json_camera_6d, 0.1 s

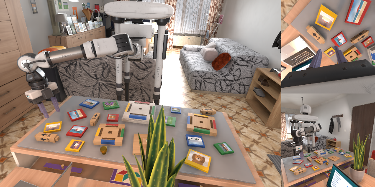R -386 81 735, 16 89 43, 54 -44 72, 42. Base. Camera 568, 3 -89 -46
{"arm": {"position": [-0.386, 0.081, 0.735], "rotation": [-0.825, -0.121, 0.551, 0.542, -0.441, 0.715], "gripper": 0.042}, "base": [0.000, 0.000, 0.000]}

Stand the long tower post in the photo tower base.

{"arm": {"position": [-0.403, 0.091, 0.735], "rotation": [-0.879, -0.079, 0.470, 0.452, -0.452, 0.769], "gripper": 0.042}, "base": [0.000, 0.000, 0.000]}
